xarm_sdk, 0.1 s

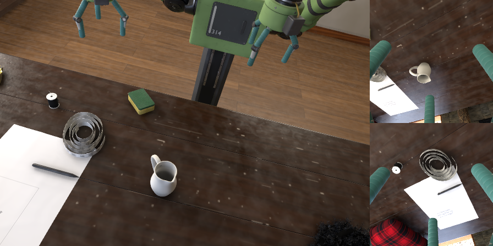R 457 -343 328, 0 0 -100, 0 100 0, 102. L 454 77 364, 0 0 -100, 0 100 0, 102. Camera 1067 -61 730, -67 -1 -74, -19 97 16
right.set_servo_cartesian([456.6, -343.1, 328.0, 180.0, 0.0, -180.0])
right.set_gripper_position(850)
left.set_servo_cartesian([453.7, 77.2, 363.7, -180.0, 0.0, -179.9])
left.set_gripper_position(850)

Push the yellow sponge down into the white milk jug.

right.set_gripper_position(716)
